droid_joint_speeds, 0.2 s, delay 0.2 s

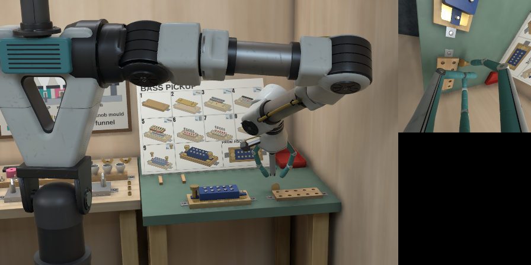R joints 52 88 -87 123 37 -43 63, 507 -450 49, 50 -2 -87, 86 -4 50, 38, tips 0 28 181, 21 12 200, -21 12 199. Torso joints 440. Base. Camera -1154 -473 653, 95 13 -27, 13 -99 -3

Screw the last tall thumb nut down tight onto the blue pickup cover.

[-0.09, -0.03, -0.06, -0.10, -0.12, 0.15, -0.05, 0.78, 0.000, 0.000, 0.000, 0.000, 0.000, 0.000, 0.000, 0.000, 0.000, 0.000, 0.000, 0.000, 0.00]
